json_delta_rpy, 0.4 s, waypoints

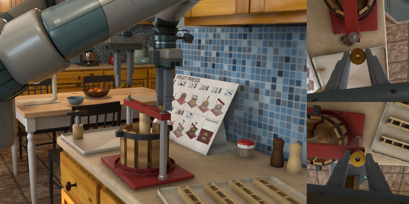R 545 -82 243, 0 0 -100, -11 -99 0, 33. L 555 199 277, 0 1 -100, -100 2 0, 33. Base. Camera -26 -955 443, 51 84 -18, 85 -52 1

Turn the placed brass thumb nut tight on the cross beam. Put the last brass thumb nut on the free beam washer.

{"right": {"position": {"x": -0.5, "y": -0.3, "z": -1.8}, "rotation": {"roll": -0.5, "pitch": 0.3, "yaw": -17.5}, "grip": 0.18}, "left": {"position": {"x": 3.2, "y": -11.2, "z": -12.8}, "rotation": {"roll": -0.3, "pitch": -0.2, "yaw": 6.6}, "grip": 0.00}}
